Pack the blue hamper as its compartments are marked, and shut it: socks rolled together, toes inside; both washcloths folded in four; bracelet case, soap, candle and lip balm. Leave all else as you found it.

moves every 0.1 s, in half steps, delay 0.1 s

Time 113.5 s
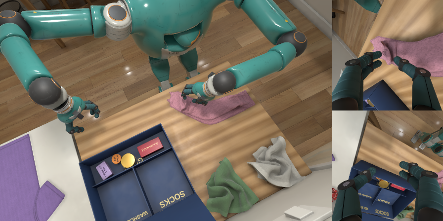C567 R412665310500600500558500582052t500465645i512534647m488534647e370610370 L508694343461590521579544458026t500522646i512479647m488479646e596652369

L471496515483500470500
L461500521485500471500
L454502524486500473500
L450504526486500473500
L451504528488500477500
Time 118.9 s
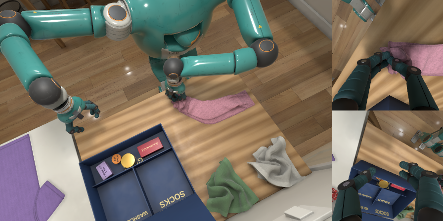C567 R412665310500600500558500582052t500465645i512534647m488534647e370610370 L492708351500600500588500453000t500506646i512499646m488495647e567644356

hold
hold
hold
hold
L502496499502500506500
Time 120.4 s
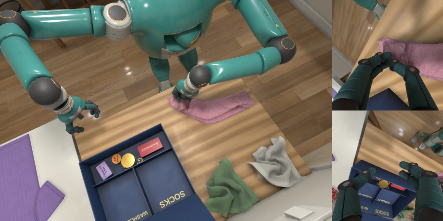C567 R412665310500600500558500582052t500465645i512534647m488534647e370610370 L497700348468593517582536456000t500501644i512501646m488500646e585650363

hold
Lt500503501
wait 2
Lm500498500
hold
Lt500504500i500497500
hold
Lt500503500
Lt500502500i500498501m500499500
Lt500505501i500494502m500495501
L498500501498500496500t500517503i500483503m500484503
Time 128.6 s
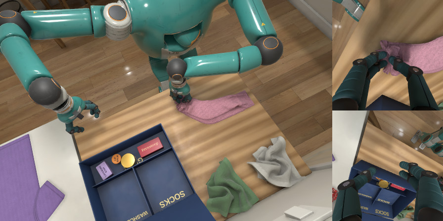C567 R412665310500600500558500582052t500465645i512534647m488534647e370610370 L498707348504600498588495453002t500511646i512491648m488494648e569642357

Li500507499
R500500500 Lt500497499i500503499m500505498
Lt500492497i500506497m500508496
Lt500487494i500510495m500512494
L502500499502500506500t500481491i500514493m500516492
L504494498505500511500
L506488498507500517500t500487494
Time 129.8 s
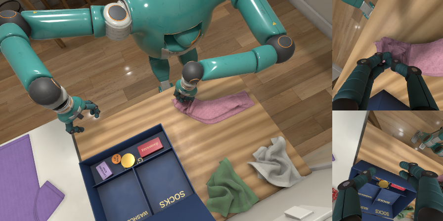C567 R412665310500600500558500582052t500465645i512534647m488534647e370610371 L499702347482598509586520454000t500503643i512500645m488503645e581645361

L511488495510500518500
L507492497507500512500
L504496498t500492497i500507497m500503497
L502500499501500502500t500492497
L500500500t500495498i500504498m500501498
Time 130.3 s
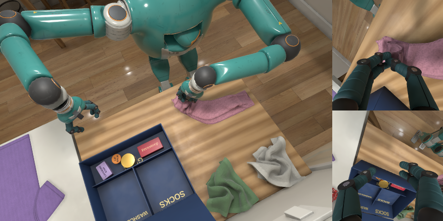C567 R412665310500600500558500582052t500465645i512534647m488534647e370610371 L501700346470594516583534456000t500503643i512500645m488502645e588649364

Lt500502500i500500499m500497500
Lt500505501i500498500m500495501
Lm500496501
hold
L498500501499500498500t500511502i500491501m500489502
L498500501498500496500t500524503i500479502m500474503
L498502501498500494500t500533502i500474501m500470502
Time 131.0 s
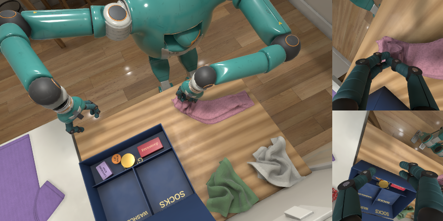C567 R412665310500600500558500582052t500465645i512534647m488534647e370610371 L501700346470594516583533456000t500505643i512497646m488499645e588649364

L498502501497500493500i500473500m500473500
L496500502494500492500i500482500
L496500502494500492500t500505500i500490500
L496500502496500491500t500501500
L496500502496500491500i500499500m500499500
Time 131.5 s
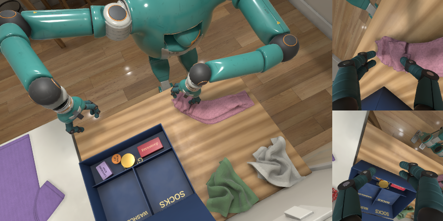C567 R412665310500600500558500582052t500465645i512534647m488534647e370610371 L500700347477597512585526454055t500537645i512465647m488465647e585646362

L496500502496500491500t500499500
L496500502497500493500
L497500499495500493500m500501500
L498500501494500492500
L496500502496500491500
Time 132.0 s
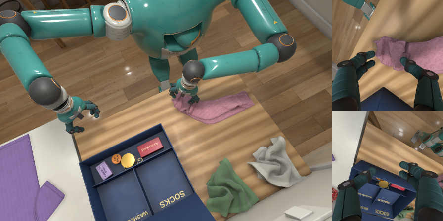C567 R412665310500600500558500582052t500465645i512534647m488534647e370610370 L500700347484598508587517454056t500537645i512465647m488464647e581644360

L496500502496500491500
L496500502494500492500
L496500502494500492500
L496500502497500493500
L496500502497500493500
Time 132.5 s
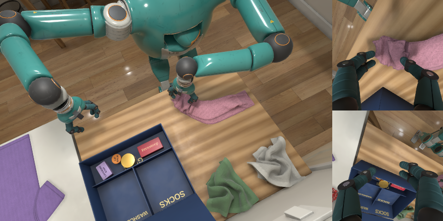C567 R412665310500600500558500582052t500465645i512534647m488534647e370610370 L499700347493600503588508453055t500537645i512465647m488465647e577641359

L498502501496500491500
L498502501496500491500
L496500502494500492500
L496500502494500492500
L496500502497500493500
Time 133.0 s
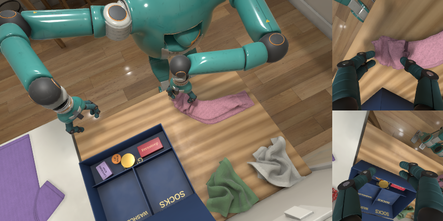C567 R412665310500600500558500582052t500465645i512534647m488534647e370610371 L498701347501600499588499453055t500537645i512465647m488465647e572639357

L498500501
L500500500499500498500
hold
hold
L503512501501500502500
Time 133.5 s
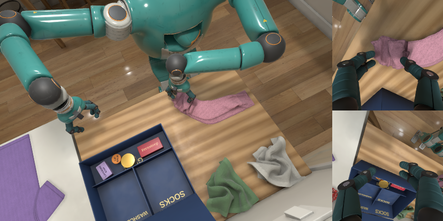C567 R412665310500600500558500582052t500465645i512534647m488534647e370610371 L498701347505600497588495453055t500537645i512465647m488465647e569638357

L507524501502500506500
L511528500502500506500
L509526501502500504500
L504516500502500504500
hold
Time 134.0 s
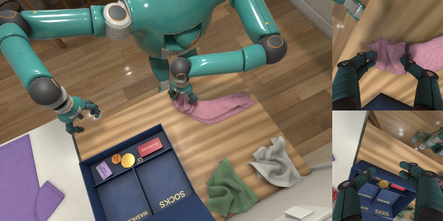C567 R412665310500600500558500582052t500465645i512534647m488534647e370610371 L500706348501600499588498453055t500537645i512465647m488465647e573642358

L500500500
hold
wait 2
L500502500
L500504500
L500506500
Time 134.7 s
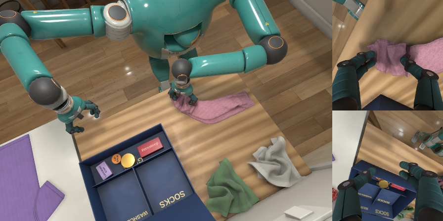C567 R412665310500600500558500582052t500465645i512534647m488534647e370610371 L500707348501600499588499453055t500537645i512465647m488465647e573642358

Lt500499501
L500504500
L500504500
Lt500499500
L500504500
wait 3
Lt500495500i500505500m500505500
L502504499
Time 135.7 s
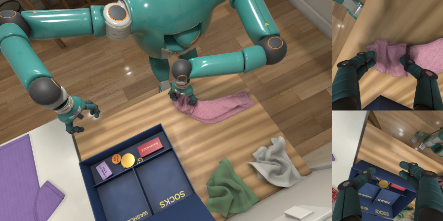C567 R412665310500600500558500582052t500465645i512534647m488534647e370610371 L500708347501600499588499453054t500536646i512465647m488465647e573643358

L504504498t500495500i500505500m500505500
L504504498t500495500i500506500m500505500
L504504498t500495500i500506500m500505500
L504504498t500495500i500506500m500506500
L504504498t500495500i500506500m500506500
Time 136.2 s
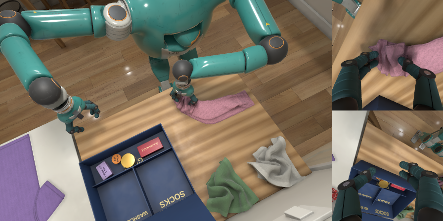C567 R412665310500600500558500582052t500465645i512534647m488534647e370610371 L501708347501600499588498453042t500531646i512473647m488472647e574643358

Lt500495500i500506500m500506500
L502504499t500495500i500506500m500506500
L504504498t500495500i500506500m500506500
L504504500t500495500i500506500m500506500
L504504500t500495500i500506500m500506500
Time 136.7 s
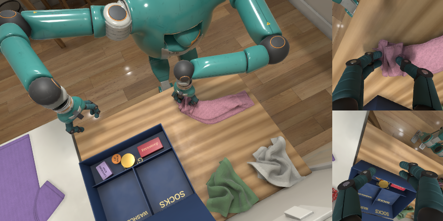C567 R412665310500600500558500582052t500465645i512534647m488534647e370610371 L502708346501600499588498453028t500526646i512481647m488480647e575643358

L504504498t500495500i500506500m500506500
Lt500495500i500506500m500506500
L502504499t500495500i500506500m500506500
L504504498t500495500i500506500m500506500
L504504498t500494500i500507500m500506500
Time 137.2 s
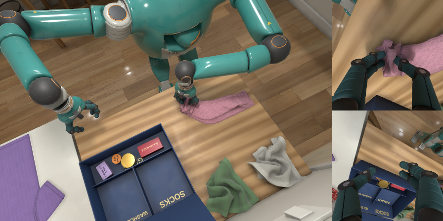C567 R412665310500600500558500582052t500465645i512534647m488534647e370610371 L503708346501600499588499453016t500521646i512489647m488488647e576643359

L504504498t500494499i500507499m500506499
L504506498t500497499i500507499m500507499
L504504498t500500499i500507499m500507499
Lm500507499
Lt500498499i500503498m500503498
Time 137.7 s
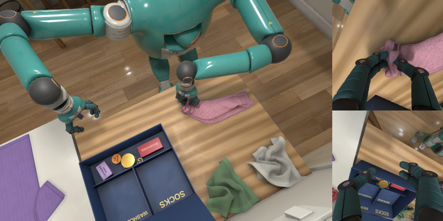C567 R412665310500600500558500582052t500465645i512534647m488534647e370610371 L504707345501600499588499453008t500519645i512495648m488494648e577643359

Lt500493498i500505497m500504497
L502506499t500495500i500504499m500504499
Lt500497499i500505498m500505498
L503504501t500494498i500508497m500508497
Lt500489496i500512495m500511495
Lt500489496
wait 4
L502500499504498505500
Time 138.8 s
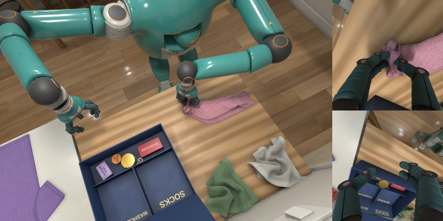C567 R412665310500600500558500582052t500465645i512534647m488534647e370610371 L504708345501600499588499453005t500519645i512497647m488496647e577643359

L504494498507498510500
L507488497510500518500
L509484496515500524500
L508484494516500526500
L508486494514500527500
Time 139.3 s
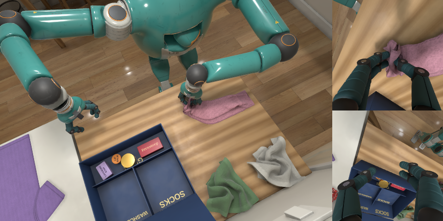C567 R412665310500600500558500582052t500465645i512534647m488534647e370610371 L505705345486599508587517454005t500519645i512497647m488496647e584645362

L508488494514500527500i500510495
L511490495513500525500
L509494496511500519500
L506498498508500514500
L501498497
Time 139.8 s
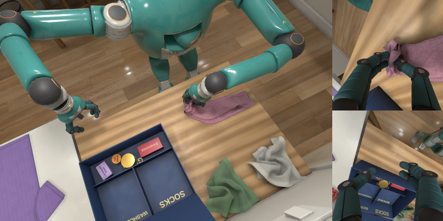C567 R412665310500600500558500582052t500465645i512534647m488534647e370610371 L507702344465592519581540457005t500518645i512497647m488496647e593651367

L501500497501500502500
L500500500
hold
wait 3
L504500498502500506500
L509498496506500513500
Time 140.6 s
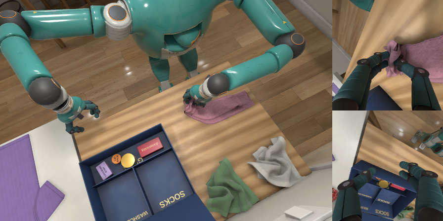C567 R412665310500600500558500582052t500465645i512534647m488534647e370610371 L507702344463591520580542458005t500518645i512497647m488496647e594652368

L514500492511500519500
L516500491512500523500
L518502490513500525500
L518504492513500525500
L518508492513500525500
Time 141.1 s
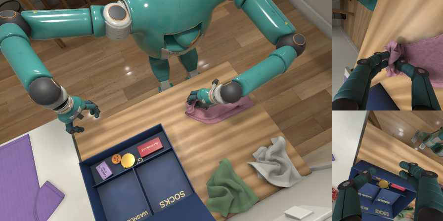C567 R412665310500600500558500582052t500465645i512534647m488534647e370610371 L510701342447580528571560462005t500518645i512497647m488496647e599658373

L517510493513500525500
L512510493511500519500
L508508494508500514500
hold
hold
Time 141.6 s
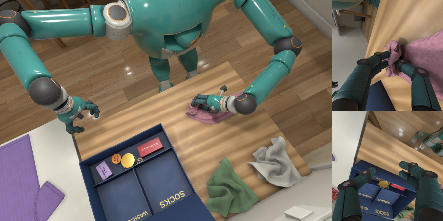C567 R412665310500600500558500582052t500465645i512534647m488534647e370610371 L514703340433565536557576470004t500518645i512497647m488496647e600666377

hold
hold
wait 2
L504504498496500491500t500491497i500508496m500508496
L506508498490500482500t500497499i500497498m500497498
L506506498489500479500t500505500i500484499m500484499
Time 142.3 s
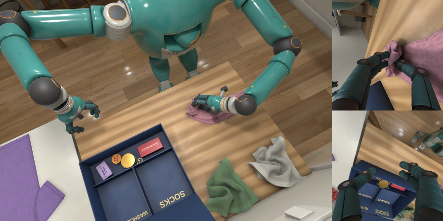C567 R412665310500600500558500582052t500465645i512534647m488534647e370610371 L514703340434567535559575469004t500518645i512497647m488496647e600665377

L506504498489500479500t500508501i500479499m500480500
L507504497488500477500t500510501i500480499m500481500
L507504495488500477500t500509501i500488500m500489500
L507504495489500479500t500509502i500496501m500496500
L507504497489500479500t500510502i500500501
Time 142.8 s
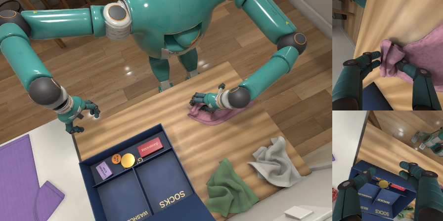C567 R412665310500600500558500582052t500465645i512534647m488534647e370610371 L516705339450582527573557462029t500522644i512475646m488475646e600658374

L509504496488500477500t500510502m500501500
L507504497490500476500t500510502
L507504497490500478500t500510502
L507504497489500479500
L507504497489500479500t500508502
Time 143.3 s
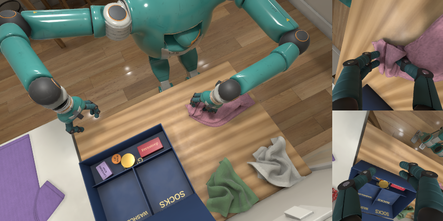C567 R412665310500600500558500582052t500465645i512534647m488534647e370610370 L518705338468593517582536456034t500526645i512475647m488475647e598651371

R500500500 L507504497490500478500
L506502498494500487500t500505502
L502502499498500496500t500503501
hold
Lt500501501
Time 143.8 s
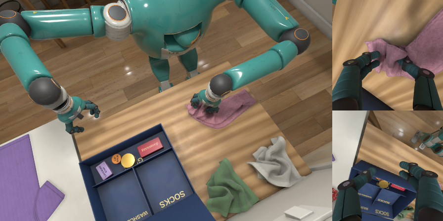C567 R412665310500600500558500582052t500465645i512534647m488534647e370610371 L520705337482598510587521454038t500530646i512475647m488475647e596647368

Lt500500501
hold
L500500500500500500500t500504500i500495500m500496500
L502492499499500498500t500509499i500492500m500492500
L504480498498500494500t500510499
L502464499496500491500t500508499
L496452502495500489500t500500499
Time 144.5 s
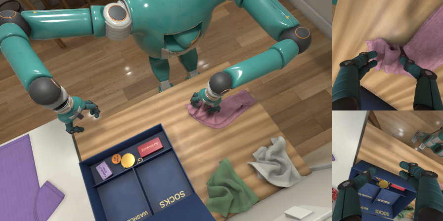C567 R412665310500600500558500582052t500465645i512534647m488534647e370610371 L521702337485599508587517454052t500537646i512468647m488468647e595645368

L492448506494500487500t500496500
L486448508493500488500
L476454510493500488500t500497500
L470462515495500489500
L471474515496502491500
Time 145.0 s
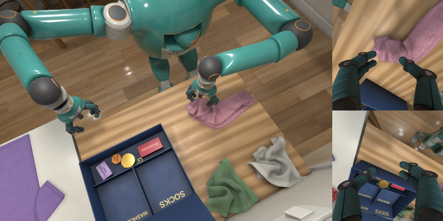C567 R412665310500600500558500582052t500465645i512534647m488534647e370610371 L517689338496600502588504454050t500534646i512467647m488467647e590635364

L479482511498500494500
L488492507
L496498502500500500500
hold
hold
hold
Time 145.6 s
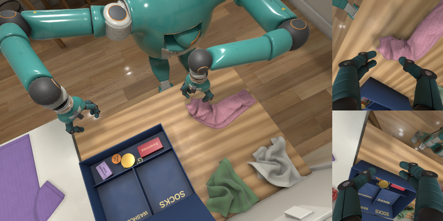C567 R412665310500600500558500582052t500465645i512534647m488534647e370610371 L514686340500600500588500453050t500534646i512467647m488467647e585631362

L503502501497500493500
L504504500492502486500
L504514500489504479500
L506526499486502473500
L504538500484502472500
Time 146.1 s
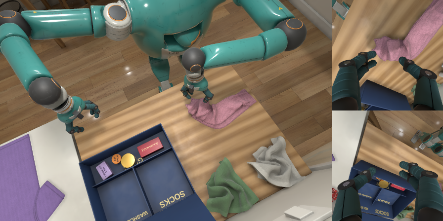C567 R412665310500600500558500582052t500465645i512534647m488534647e370610371 L515688340512599494587486452050t500534645i512467647m488467647e581629361

L504548500484504472500
L503556501488502477500
L501556502491502484500
L501550502494502492500
L500536500
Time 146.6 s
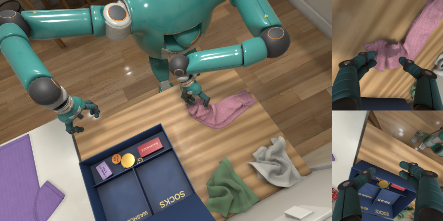C567 R412665310500600500558500582052t500465645i512534647m488534647e370610371 L516702340532593482580463453050t500534645i512467647m488467647e571632357

L500518500500500500500
L500506500
hold
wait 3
L500504500i500499499
L500506500
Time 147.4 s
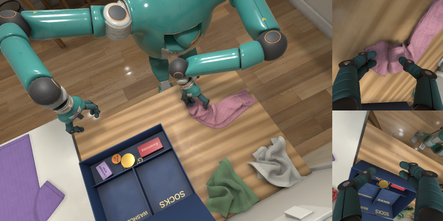C567 R412665310500600500558500582052t500465645i512534647m488534647e370610371 L516705340533593482580463453050t500534645i512468647m488467647e570635357

L500506500
L500500500
Li500498501
Li500498501
Lm500498501
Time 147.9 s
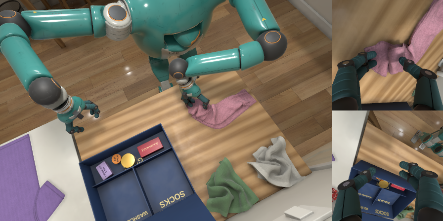C567 R412665310500600500558500582052t500465645i512534647m488534647e370610371 L516705340532593482580463453050t500534645i512467646m488468647e570636357

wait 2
L497500503
L491500508
L484502513
L480502515
L479502516m500498500
L477502517
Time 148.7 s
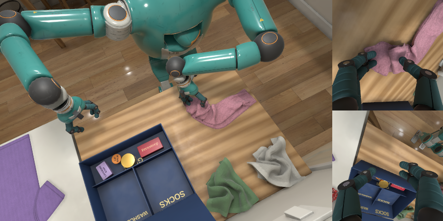C567 R412665310500600500558500582052t500465645i512534647m488534647e370610371 L513705343533593482580463454049t500534645i512467646m488468647e567636356

L476500515m500497500
L477500512
L476502510i500498501
L473502509
L473502507
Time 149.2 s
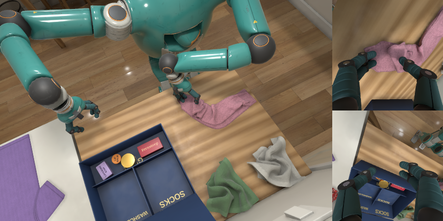C567 R412665310500600500558500582052t500465645i512534647m488534647e370610371 L507705346533593482580463454050t500534645i512468647m488467646e561637355

L474502505
L473500503i500497500
L472500501
L472502501i500496500m500497501
L474502500
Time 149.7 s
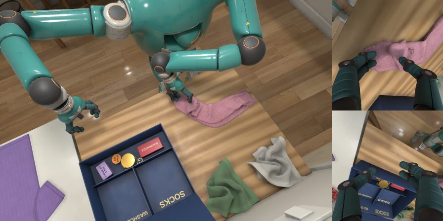C567 R412665310500600500558500582052t500465645i512534647m488534647e370610371 L499705348533593482580463453050t500534645i512467647m488467646e554638355

L473502498
L474502496
L479502496
L486502497
L493502499
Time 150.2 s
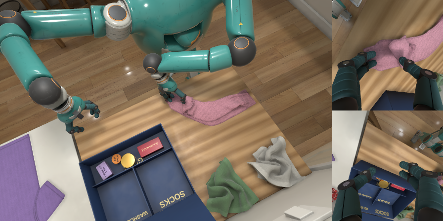C567 R412665310500600500558500582052t500465645i512534647m488534647e370610371 L493705347533593482580463453050t500534645i512466646m488467647e547638355

L497502499m500497500
Li500498501
hold
hold
L502484499502500506500t500497500i500501500m500501500
L501468497505502511500t500494499i500504499m500505499
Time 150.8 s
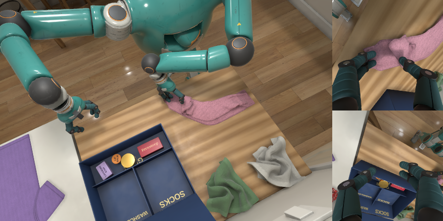C567 R412665310500600500558500582052t500465645i512534647m488534647e370610371 L491705347532593482580463453051t500534645i512466647m488466647e546638355

L501474497506512508500t500498500i500503500m500502500
L502488499507522506500t500501500i500501500
L500496500508528503500
L501500502508530503500
L501500502508530503500
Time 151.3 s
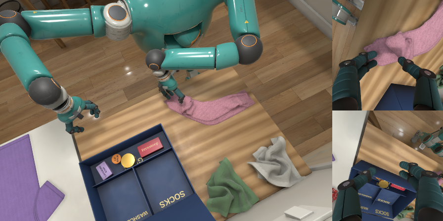C567 R412665310500600500558500582052t500465645i512534647m488534647e370610371 L491700347523596484573472438047t500532645i512469647m488468647e552636355

L500500500507530501500t500501500
L500500500507530501500
L500500500507530501500
L500498500507532501500
L498498501505532502500
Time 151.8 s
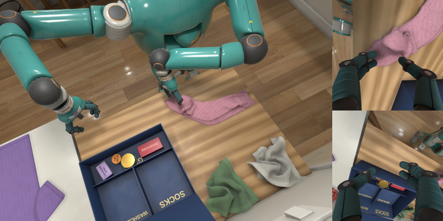C567 R412665310500600500558500582052t500465645i512534647m488534647e370610371 L491700347517597485552478417047t500533645i512469647m488468647e556636355

L498500501506530504500
L501500502508530503500
L501500502507530501500
L498500501507530501500
L498500501507530501500
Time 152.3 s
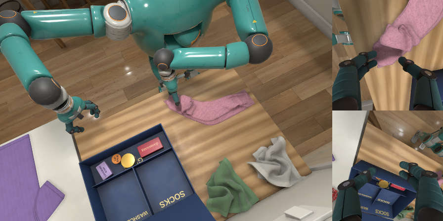C567 R412665310500600500558500582052t500465645i512534647m488534647e370610371 L491700348510599487526485405048t500533645i512469647m488468647e559636355

L498500501505532502500
L496500502506532504500
L496500502508530503500
L499500503507530501500
L499500503507530501500
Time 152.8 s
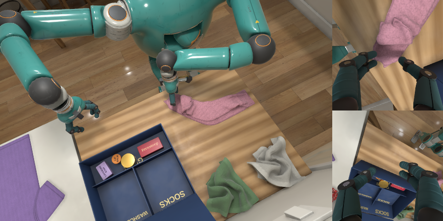C567 R412665310500600500558500582052t500465645i512534647m488534647e370610371 L490700348505600492497492400048t500533645i512469647m488468647e562637355

L496500502507530501500
L496500502505530502500
L496500502505530502500
L496500502507530501500
L496500502507524501500
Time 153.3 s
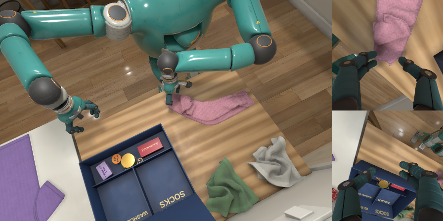C567 R412665310500600500558500582052t500465645i512534647m488534647e370610371 L489700349501600497468498405048t500533645i512469647m488468647e563638355

L499500503505518502500
hold
L500500500
hold
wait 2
L499500498500494500500
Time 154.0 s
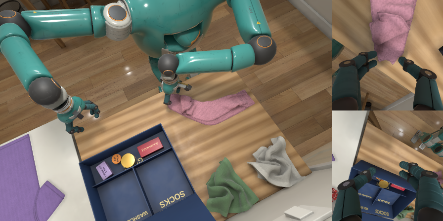C567 R412665310500600500558500582052t500465645i512534647m488534647e370610371 L489700349500600500458500409048t500533645i512469647m488468647e563639356

L500502496500486500500
L499508494502476499500
L499514494502470499500
L500520496502470499500
L499524498502474499500
